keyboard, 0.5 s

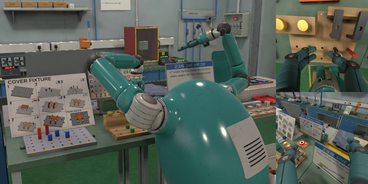R 263 144 1713, -77 42 49, 49 -11 86, 126, tips 0 -75 146, 12 74 147, -12 74 147. L -15 430 1501, -2 100 -2, 91 2 42, 30, tips 0 24 146, 12 -23 146, -12 -23 147. Base. Camera 547, 0 23 97, 100 1 0

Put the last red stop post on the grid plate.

L> d103 f6 w27 i1 l1
